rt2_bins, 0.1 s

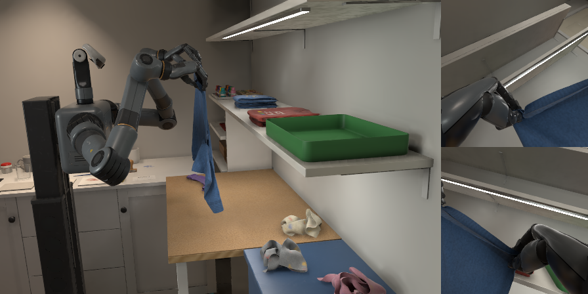R 486 -206 1368, 56 40 -72, 81 -9 58, 0, tips 16 39 124, 24 50 125, 6 50 126, -13 47 121. L 495 24 1441, 77 -29 -57, -53 21 -82, 0, tips 16 -36 124, 24 -51 125, 6 -52 126, -13 -48 121. Base. Camera 350 -1631 1463, 13 97 -22, 99 -15 -4

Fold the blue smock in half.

0 127 126 137 121 118 127 255 128 128 128 128 128 128 128 128 128 128 128 128 128 129 131 127 126 130 255 128 128 128 128 128 128 128 128 128 128 128 128 128 128 128
